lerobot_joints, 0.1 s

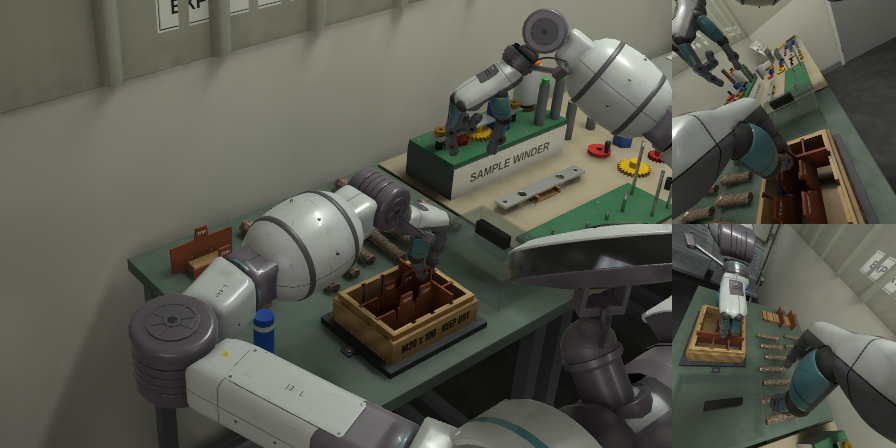R joints 126 64 -60 89 109 -87 -30, 756 -387 252, 1 0 -100, 51 86 0, 34, tips 22 21 153, 22 95 155, 8 55 93. L joints 132 26 -87 108 89 -50 9, 660 -189 108, 3 -12 -99, -24 96 -13, 0, tips 22 -47 153, 26 -65 155, 9 -56 78. Torso joints 244. Base. Camera -321 857 1126, 64 -54 -55, -63 -78 3
{"right_j1.pos": 126.2, "right_j2.pos": 63.7, "right_j3.pos": -59.6, "right_j4.pos": 88.8, "right_j5.pos": 108.7, "right_j6.pos": -87.0, "right_j7.pos": -30.4, "right_grip.pos": 28, "right_thumb_x.pos": 21.6, "right_thumb_y.pos": 20.7, "right_thumb_z.pos": 153.4, "right_index_x.pos": 22.0, "right_index_y.pos": 95.0, "right_index_z.pos": 155.0, "right_middle_x.pos": 8.5, "right_middle_y.pos": 54.6, "right_middle_z.pos": 93.0, "left_j1.pos": 131.7, "left_j2.pos": 25.7, "left_j3.pos": -86.7, "left_j4.pos": 107.9, "left_j5.pos": 88.8, "left_j6.pos": -49.7, "left_j7.pos": 8.6, "left_grip.pos": 0, "left_thumb_x.pos": 22.3, "left_thumb_y.pos": -46.8, "left_thumb_z.pos": 153.0, "left_index_x.pos": 26.2, "left_index_y.pos": -65.0, "left_index_z.pos": 155.3, "left_middle_x.pos": 8.9, "left_middle_y.pos": -56.2, "left_middle_z.pos": 78.2, "t1.pos": 243.8, "forward.pos": 0.0, "left.pos": 0.0, "turn_left.pos": 0.0}

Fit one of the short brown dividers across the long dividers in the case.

{"right_j1.pos": 126.2, "right_j2.pos": 63.7, "right_j3.pos": -59.6, "right_j4.pos": 88.8, "right_j5.pos": 108.7, "right_j6.pos": -87.0, "right_j7.pos": -30.4, "right_grip.pos": 28, "right_thumb_x.pos": 21.7, "right_thumb_y.pos": 20.6, "right_thumb_z.pos": 153.5, "right_index_x.pos": 21.9, "right_index_y.pos": 95.2, "right_index_z.pos": 155.0, "right_middle_x.pos": 8.4, "right_middle_y.pos": 54.7, "right_middle_z.pos": 92.4, "left_j1.pos": 130.7, "left_j2.pos": 25.8, "left_j3.pos": -87.2, "left_j4.pos": 108.2, "left_j5.pos": 87.3, "left_j6.pos": -49.1, "left_j7.pos": 9.0, "left_grip.pos": 0, "left_thumb_x.pos": 26.2, "left_thumb_y.pos": -61.4, "left_thumb_z.pos": 148.2, "left_index_x.pos": 27.6, "left_index_y.pos": -51.0, "left_index_z.pos": 150.4, "left_middle_x.pos": 8.9, "left_middle_y.pos": -56.3, "left_middle_z.pos": 78.1, "t1.pos": 243.6, "forward.pos": -0.1, "left.pos": 0.1, "turn_left.pos": 0.0}
